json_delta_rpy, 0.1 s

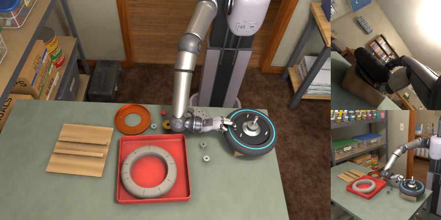R 564 -86 83, 3 79 -61, 6 61 79, 40, tips 13 12 104, 18 65 105, 5 65 105, -9 36 47. Base. Camera 1128 -301 984, -58 -3 -81, -5 100 0

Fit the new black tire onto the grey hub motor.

{"arm": {"grip": 0.68, "index": {"index_x": 0.8, "index_y": 1.1, "index_z": -0.1}, "middle": {"middle_x": 1.2, "middle_y": 1.4, "middle_z": -0.3}, "ring": {"ring_x": 0.0, "ring_y": -2.0, "ring_z": 1.0}}}
